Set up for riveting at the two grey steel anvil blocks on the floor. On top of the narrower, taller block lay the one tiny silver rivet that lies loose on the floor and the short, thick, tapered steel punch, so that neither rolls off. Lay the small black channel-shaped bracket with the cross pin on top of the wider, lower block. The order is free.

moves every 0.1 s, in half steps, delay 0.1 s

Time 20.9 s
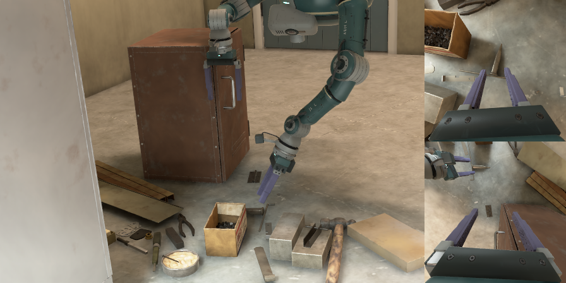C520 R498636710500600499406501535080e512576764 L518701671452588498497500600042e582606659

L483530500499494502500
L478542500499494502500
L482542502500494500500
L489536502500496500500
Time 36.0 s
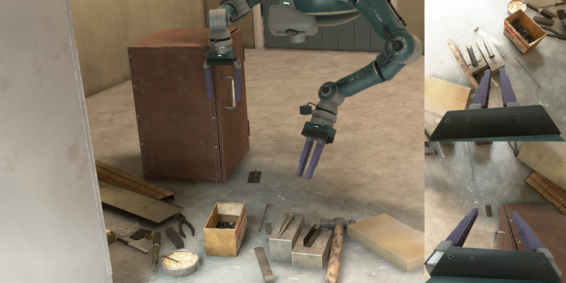C520 R498636710500600499406501535080e512577764 L546675642459581458429500570019e614595652

done
